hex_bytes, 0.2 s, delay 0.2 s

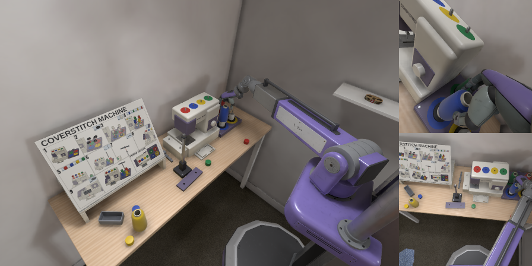R 221 747 1089, 1 100 -2, -89 2 45, 46, tips 16 14 122, 24 75 123, 6 75 123, -8 28 65, -17 30 56. Base. Camera 921, 6 66 75, 100 -8 0

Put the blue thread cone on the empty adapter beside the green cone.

7F9800870800800800AA68037358328108728197FC861817800800800800800800800800800
